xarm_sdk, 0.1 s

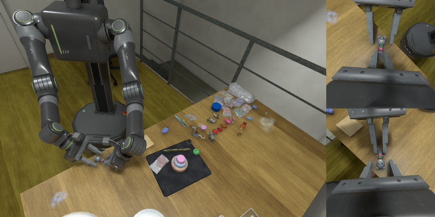R 658 179 766, 11 70 -71, 99 -15 0, 48. L 667 231 767, -12 -59 -80, -98 19 0, 17. Camera 1056 397 1510, -70 8 -71, 2 100 9
right.set_servo_cartesian([657.7, 178.6, 765.9, 179.7, -44.9, 81.6])
right.set_gripper_position(368)
left.set_servo_cartesian([667.0, 231.5, 766.6, 180.0, -37.0, -101.0])
left.set_gripper_position(131)

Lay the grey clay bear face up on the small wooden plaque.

right.set_servo_cartesian([656.4, 173.1, 770.4, 179.7, -44.9, 81.6])
left.set_servo_cartesian([667.1, 231.4, 766.7, 180.0, -37.0, -101.1])
left.set_gripper_position(100)
